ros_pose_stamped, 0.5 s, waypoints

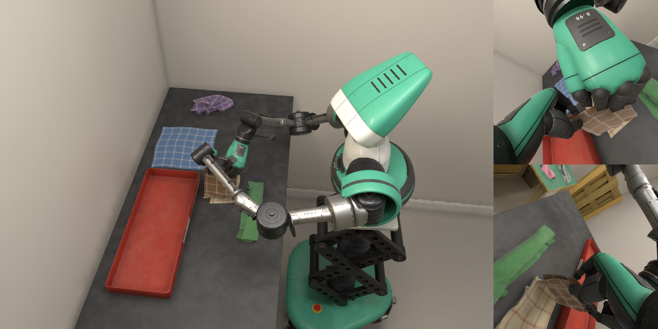R 490 -7 1012, 38 -2 -93, 0 100 -2, 0, tips 15 39 124, 16 56 125, 7 45 65, -10 42 58, -21 41 52. L 574 -11 1013, 10 2 -99, 0 100 1, 0, tips 16 -40 124, 17 -56 125, 7 -45 63, -10 -43 56, -22 -42 51. Base. Camera 301 1052 2229, 8 -67 -74, -99 -12 0
right_pose: {position: {x: 0.4900, y: -0.0071, z: 1.0120}, orientation: {x: -0.002, y: 0.981, z: -0.009, w: 0.192}}
right_gripper: {position: 0.0000}
right_thumb: {thumb_x: 0.0149, thumb_y: 0.0392, thumb_z: 0.1236}
right_index: {index_x: 0.0162, index_y: 0.0557, index_z: 0.1245}
right_middle: {middle_x: 0.0068, middle_y: 0.0446, middle_z: 0.0651}
right_ring: {ring_x: -0.0103, ring_y: 0.0424, ring_z: 0.0576}
right_little: {little_x: -0.0214, little_y: 0.0411, little_z: 0.0523}
left_pose: {position: {x: 0.5743, y: -0.0110, z: 1.0131}, orientation: {x: -0.001, y: 0.999, z: 0.008, w: 0.052}}
left_gripper: {position: 0.0000}
left_thumb: {thumb_x: 0.0155, thumb_y: -0.0401, thumb_z: 0.1238}
left_index: {index_x: 0.0167, index_y: -0.0563, index_z: 0.1250}
left_middle: {middle_x: 0.0069, middle_y: -0.0450, middle_z: 0.0627}
left_ring: {ring_x: -0.0104, ring_y: -0.0427, ring_z: 0.0560}
left_little: {little_x: -0.0216, little_y: -0.0419, little_z: 0.0508}
base: {forward: 0.0000, left: 0.0000, turn_left: 0.000}

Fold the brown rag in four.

right_pose: {position: {x: 0.4900, y: -0.0124, z: 1.0120}, orientation: {x: -0.001, y: 0.981, z: -0.005, w: 0.192}}
right_thumb: {thumb_x: 0.0160, thumb_y: 0.0428, thumb_z: 0.1223}
right_index: {index_x: 0.0169, index_y: 0.0524, index_z: 0.1232}
right_middle: {middle_x: 0.0067, middle_y: 0.0446, middle_z: 0.0646}
right_ring: {ring_x: -0.0105, ring_y: 0.0427, ring_z: 0.0569}
right_little: {little_x: -0.0214, little_y: 0.0418, little_z: 0.0519}
left_pose: {position: {x: 0.5742, y: -0.0164, z: 1.0130}, orientation: {x: -0.001, y: 0.999, z: 0.011, w: 0.052}}
left_thumb: {thumb_x: 0.0165, thumb_y: -0.0523, thumb_z: 0.1196}
left_index: {index_x: 0.0186, index_y: -0.0435, index_z: 0.1199}
left_middle: {middle_x: 0.0068, middle_y: -0.0450, middle_z: 0.0627}
left_ring: {ring_x: -0.0106, ring_y: -0.0427, ring_z: 0.0563}
left_little: {little_x: -0.0212, little_y: -0.0415, little_z: 0.0514}
base: {forward: 0.0000, left: 0.0001, turn_left: 0.000}
